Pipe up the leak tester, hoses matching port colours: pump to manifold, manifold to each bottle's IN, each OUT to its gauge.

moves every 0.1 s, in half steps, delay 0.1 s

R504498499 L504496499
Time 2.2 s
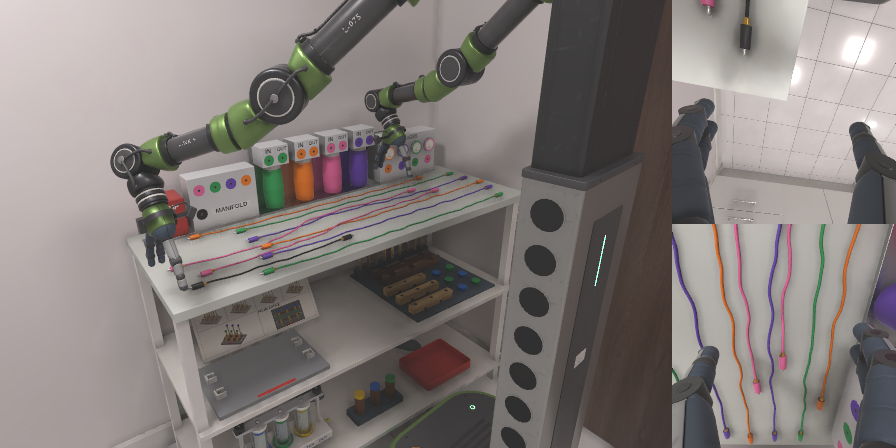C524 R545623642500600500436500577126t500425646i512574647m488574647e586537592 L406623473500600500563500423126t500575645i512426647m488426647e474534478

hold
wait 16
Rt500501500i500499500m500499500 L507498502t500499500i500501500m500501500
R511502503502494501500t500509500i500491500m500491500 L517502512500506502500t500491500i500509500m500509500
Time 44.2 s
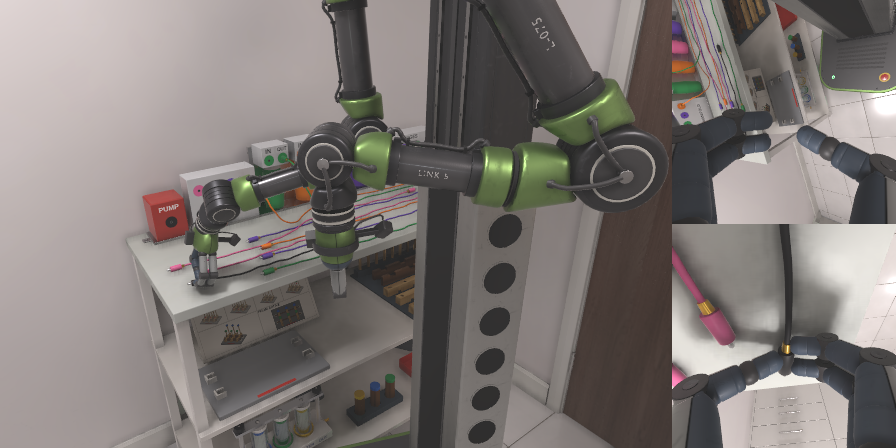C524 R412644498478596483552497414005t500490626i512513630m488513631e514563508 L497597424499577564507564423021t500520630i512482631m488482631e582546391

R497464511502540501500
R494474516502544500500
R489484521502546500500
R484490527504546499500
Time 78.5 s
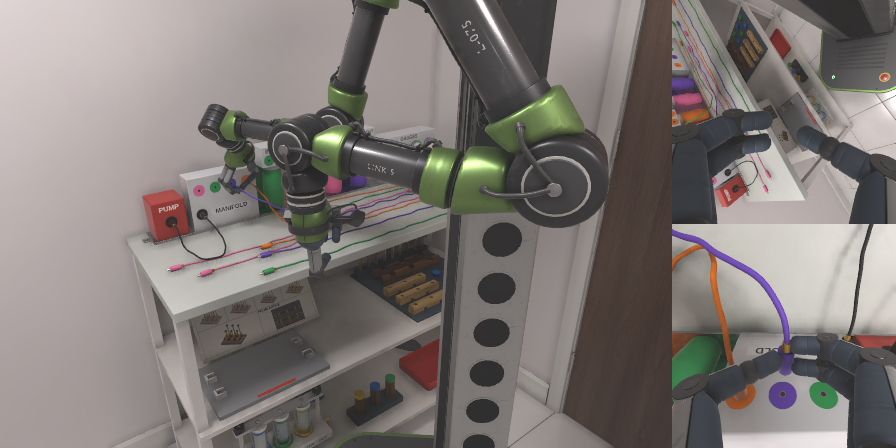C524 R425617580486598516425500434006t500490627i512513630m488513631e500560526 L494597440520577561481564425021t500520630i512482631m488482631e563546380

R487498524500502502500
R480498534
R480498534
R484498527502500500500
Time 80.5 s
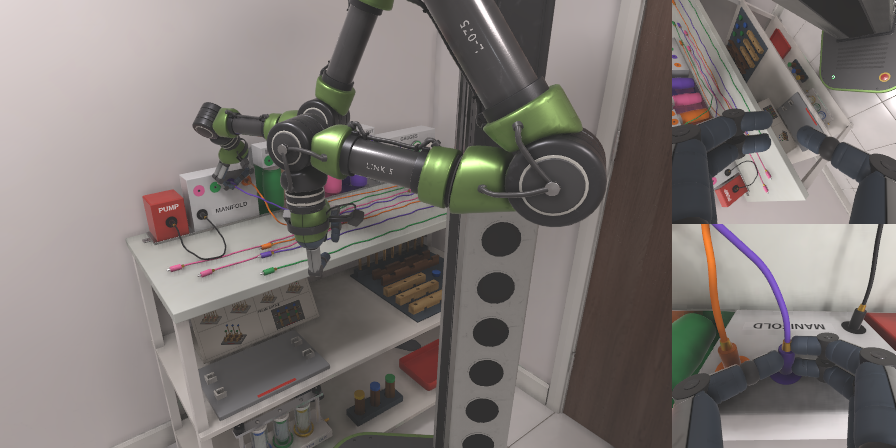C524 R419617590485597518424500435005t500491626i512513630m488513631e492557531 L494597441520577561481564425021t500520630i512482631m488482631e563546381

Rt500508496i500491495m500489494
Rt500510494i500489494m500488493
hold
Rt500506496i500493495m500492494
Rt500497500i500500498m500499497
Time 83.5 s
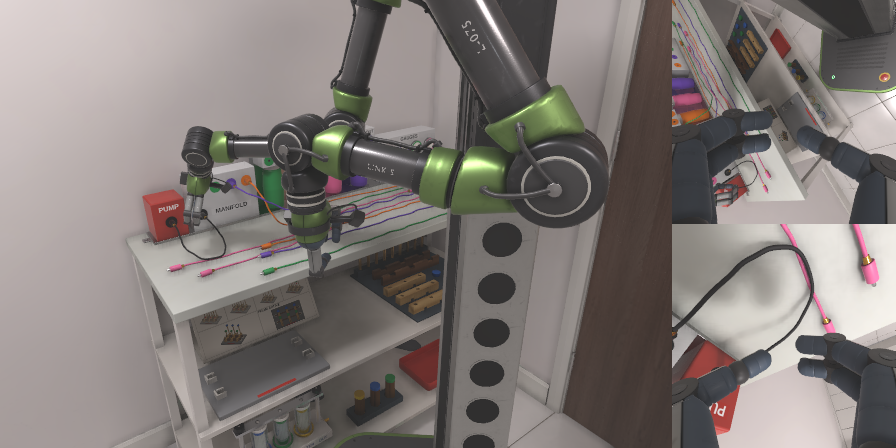C524 R398626537475597493519497402021t500480630i512518630m488519630e501561517 L494597440520577561481564425021t500520630i512482631m488482631e563546380

R467540424499454502500
R475542440499456502500
R483540457499462502500
R491536473499470502500
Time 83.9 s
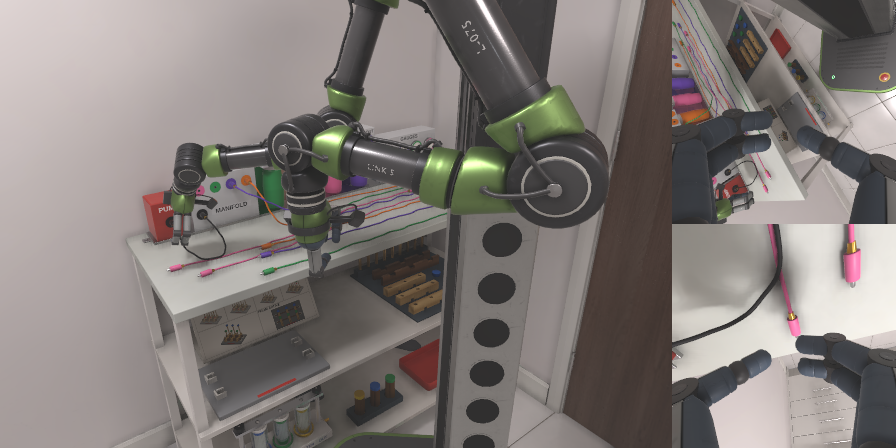C524 R392633524477596486545497411021t500480630i512518630m488519630e497560516 L494597440520577561481564425021t500520630i512482631m488482631e563546380

R497528486498480500500
R499516496498490500500
hold
hold
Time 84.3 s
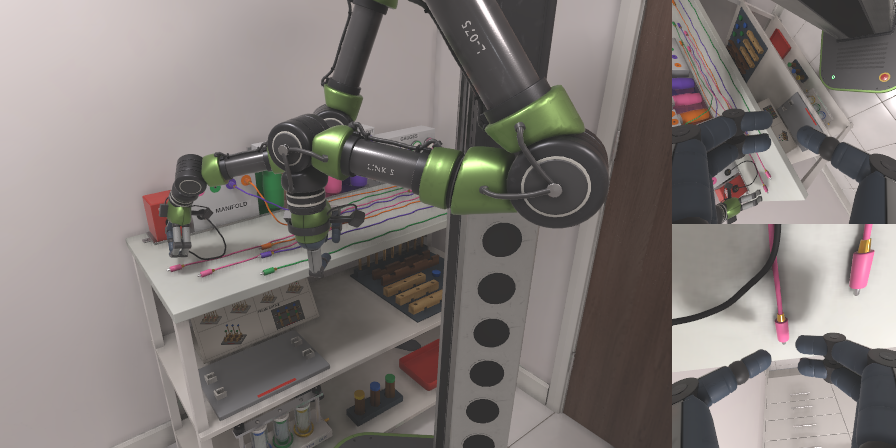C524 R391638521479596482555496417021t500480630i512518630m488519630e496559516 L494597440520577561481564425021t500520630i512482631m488482631e563546380

hold
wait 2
R504510499
R504524499
R506536499
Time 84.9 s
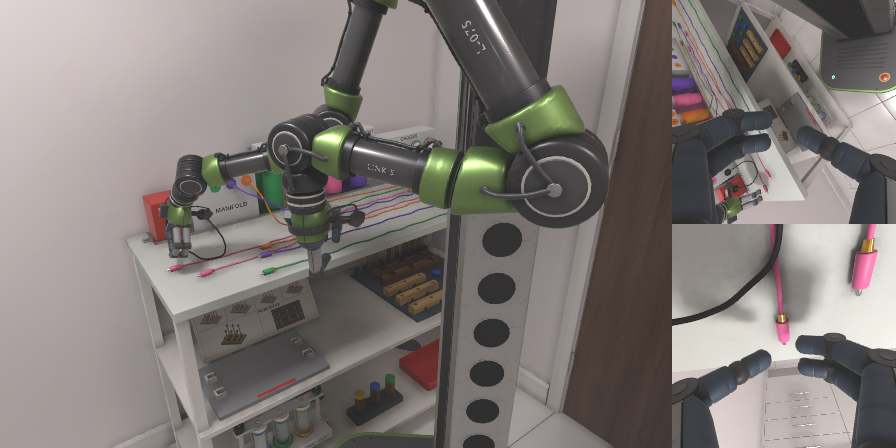C524 R391639521479596482555496417021t500480630i512518630m488519630e495559516 L494597440520577561481564425021t500520630i512482631m488482631e563546380

R504538501
R504534501500502500500
R502528501
R502522500
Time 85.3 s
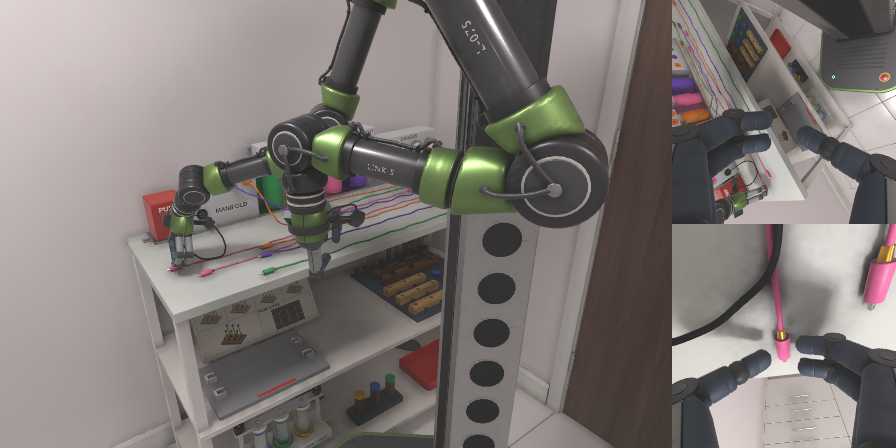C524 R392646521479596482554496416021t500480630i512518630m488519630e493558516 L494597440520577561481564425021t500520630i512482631m488482631e563546380

R502518500
hold
R502504500
hold
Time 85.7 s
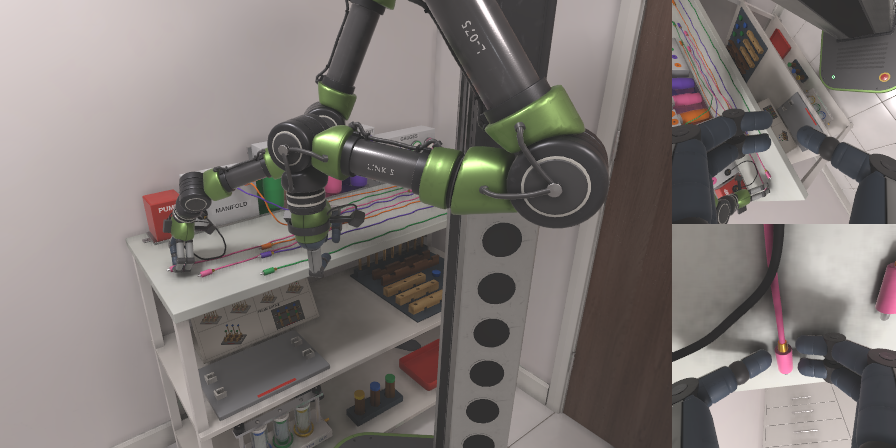C524 R392649521479596482554497416021t500481629i512518630m488519630e491558516 L494597440520577561481564425021t500520630i512482631m488482631e563546380

hold
Rt500504500i500497500m500496500
R502500501t500505500i500496500
Rm500496500
Rt500505501i500496501m500496501
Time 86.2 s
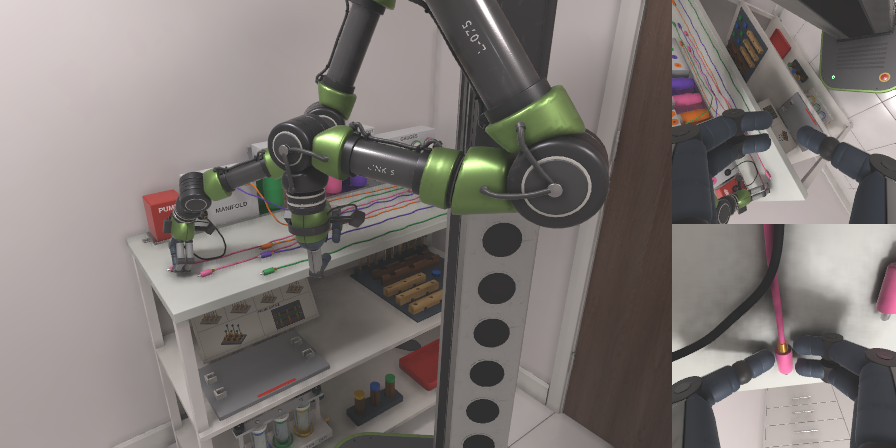C524 R392649521479596482554497416014t500485629i512515630m488516630e491558516 L494597440520577561481564425021t500520630i512482631m488482631e563546380

R504500499t500505501i500496501m500496501
Rt500505500m500495500
Rt500503498i500498499m500498498
R502500500t500508493i500494496m500493495
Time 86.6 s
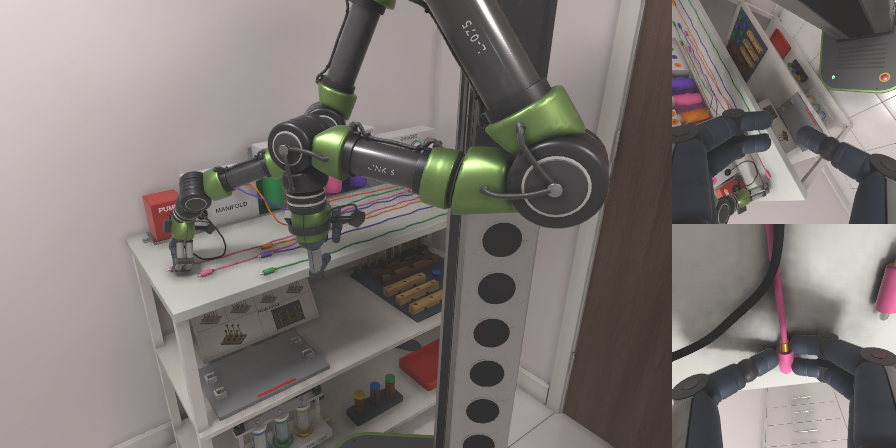C524 R392648521479596482554497416009t500487630i512513631m488513631e492558516 L494597440520577561481564425021t500520630i512482631m488482631e563546380

R502484501500504500500t500514489i500490494m500489493
R503466503500508500500
R504450507500520502500t500510495i500492496m500491496
R503448514502530501500m500491495
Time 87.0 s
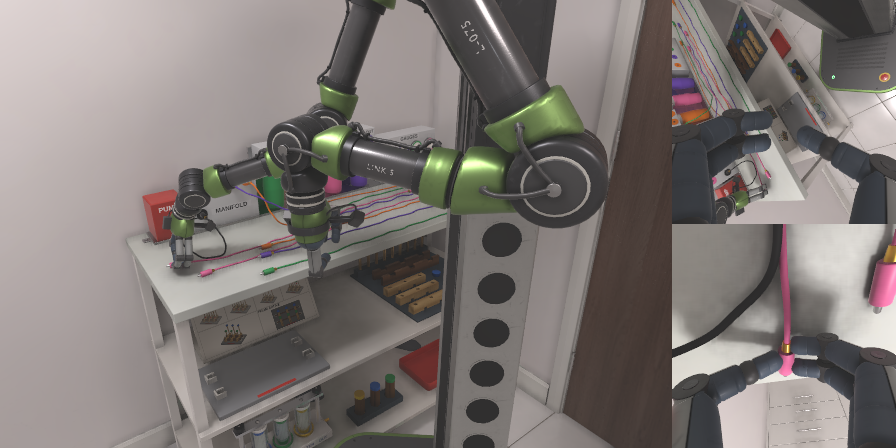C524 R392644521478596483550497413006t500491626i512513630m488513631e494559516 L494597440520577561482564425021t500520630i512482631m488482631e563546380

R502452518502540501500t500508496
R503460522502544500500i500491495
R504466526502546500500
R503470528502546500500
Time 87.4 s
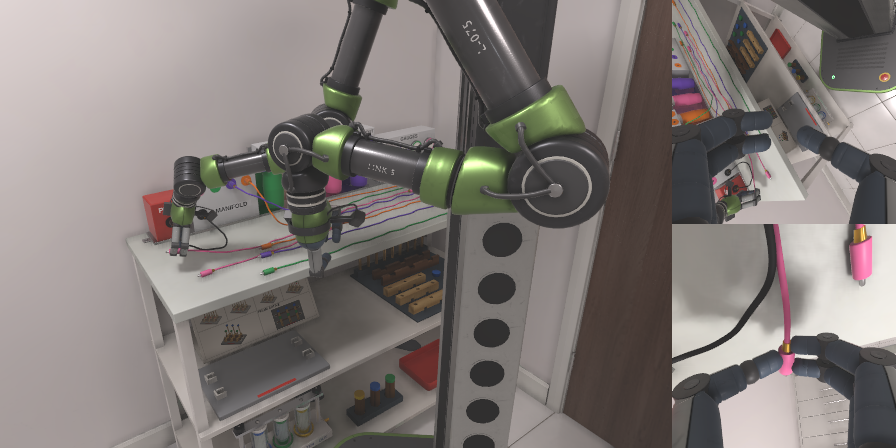C524 R392637525474596491526498404006t500490627i512513631m488513631e495559515 L494597440520577561481564425021t500520630i512482631m488482631e563546380

R504472532504546499500
R505474536503544497500
R508472541501546498500
R510474547501546498500
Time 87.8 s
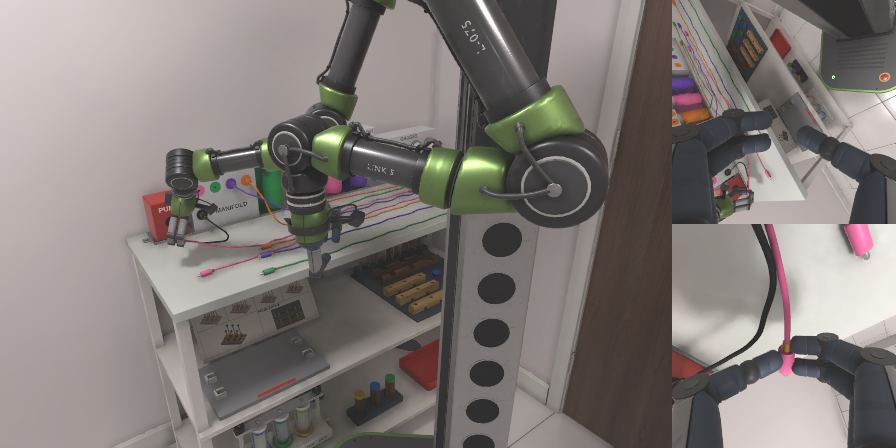C524 R393632532474596499499499400006t500490627i512513631m488513631e491558515 L494597440520577561481564425021t500520630i512482631m488482631e563546380

R511472555501546498500
R514468565501546498500
R521462577499546496500
R530456587499546496500
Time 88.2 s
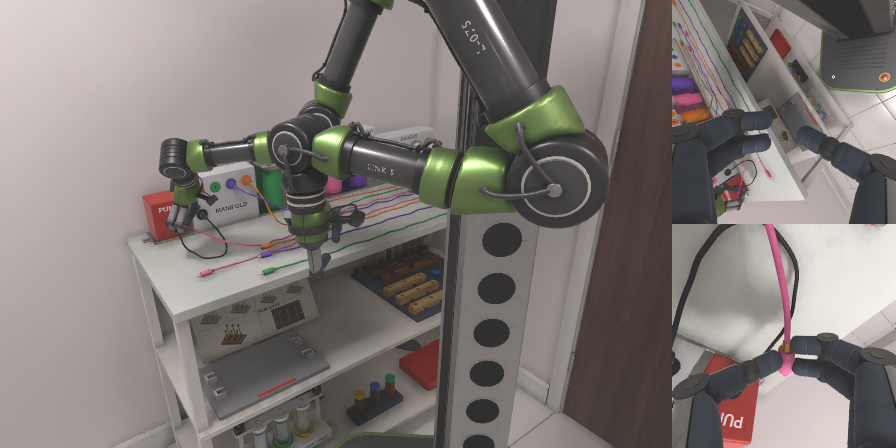C524 R395627543476597507471500404006t500490627i512513631m488513631e488557517 L494597440520577561482564425021t500520630i512482631m488482631e563546380

R541450591499546496500
R546448587499544496500
R545454573499544496500
R535466557499544496500t500510494i500490495m500489494
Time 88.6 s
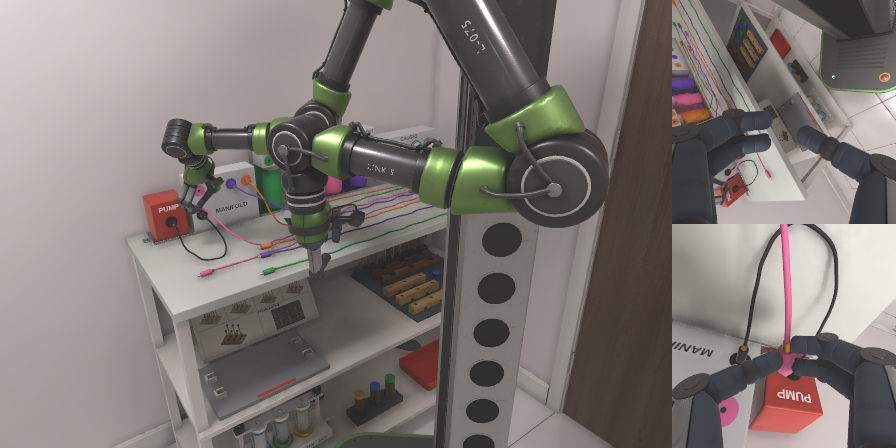C524 R402618558480597512446499416006t500490627i512513631m488513631e488557522 L494597440520577561481564425021t500520630i512482631m488482631e563546380

R521480544500542498500t500512492i500488493m500488493
R509492537500538498500t500509495i500491495m500490495
R501498529500530498500
R496500524500520500500
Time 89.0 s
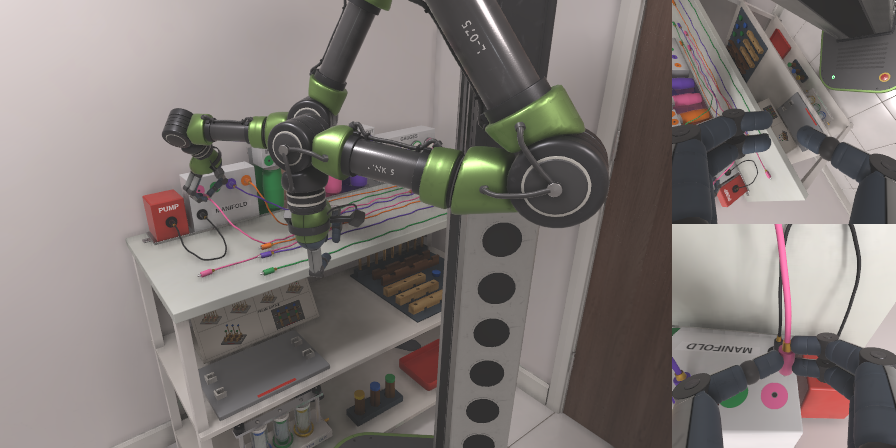C524 R405616566485598516427500431005t500491627i512513631m488513631e484554525 L494597440520577561482564425021t500520630i512482631m488482631e563546380

R497502513500510500500
R499500506
hold
hold
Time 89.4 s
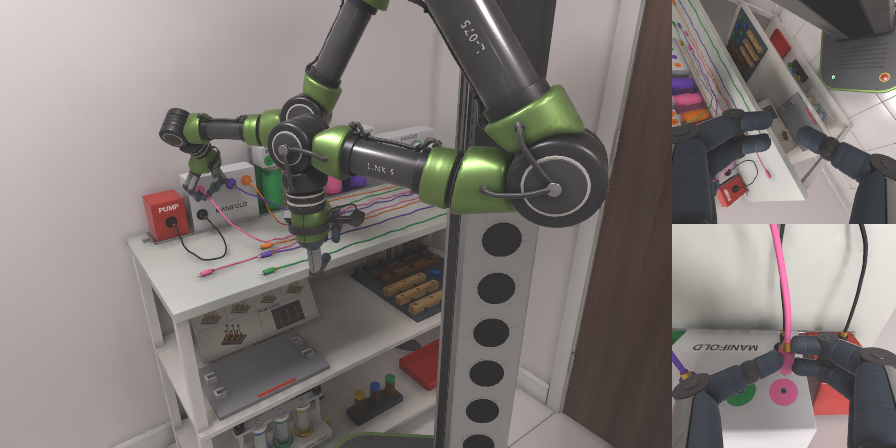C524 R404616567486598516424500435005t500491627i512513631m488513631e482553526 L494597440520577561481564425021t500520630i512482631m488482631e563546380

hold
R494500510
R488500517
R484498527500502500500
R484498527
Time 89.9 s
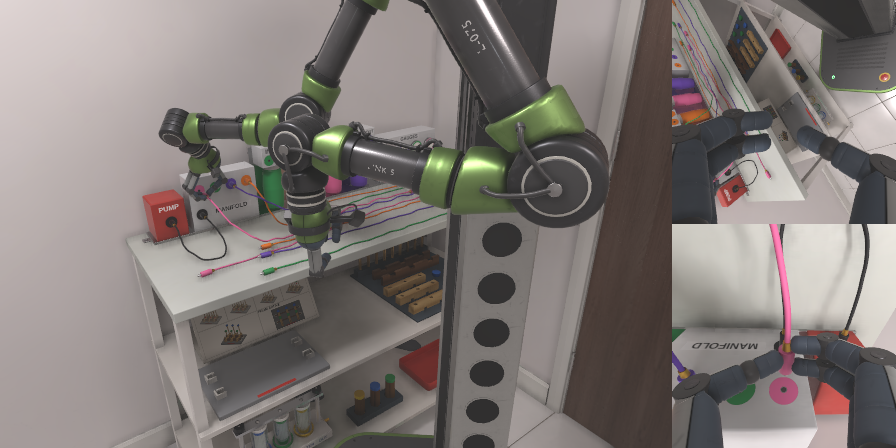C524 R403617569486598516424500434005t500491627i512513631m488513631e480552527 L494597440520577561481564425021t500520630i512482631m488482631e563546380

R487498522
R490498517
R491498515
R492498516
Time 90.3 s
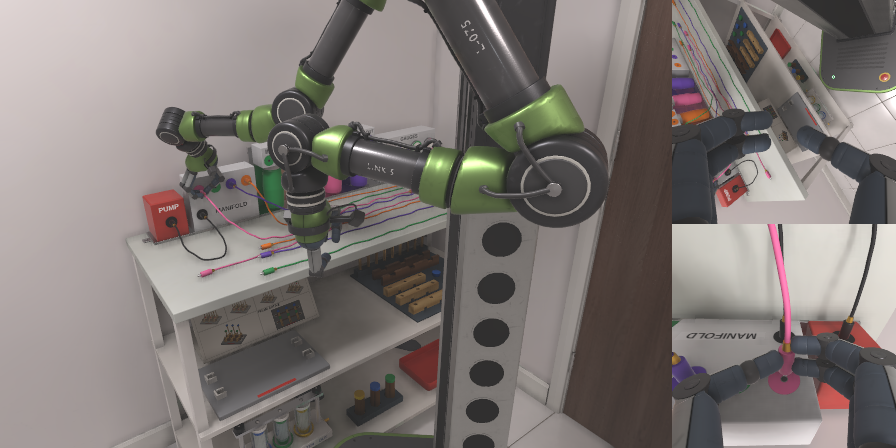C524 R400617573486598516424500435005t500491627i512513631m488513631e476550529 L494597440520577561482564425021t500520630i512482631m488482631e563546380

R488498519
R487498524
R483498531t500510494i500489494m500489493
R478498536t500511493i500488493m500488493
